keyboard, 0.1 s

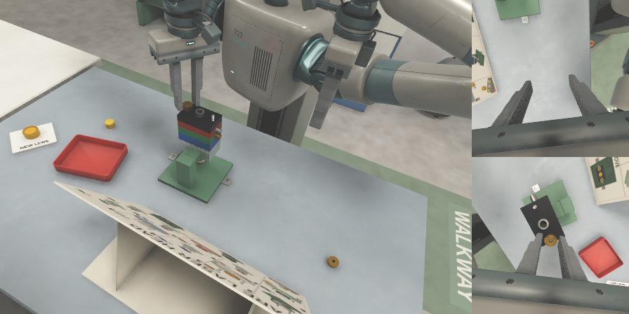R -71 426 560, 0 100 0, -86 0 -51, 31. L 215 377 497, 0 100 0, 44 0 90, 72. Camera 1495, 7 73 68, 100 -9 0

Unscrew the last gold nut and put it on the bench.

R> r1 e12
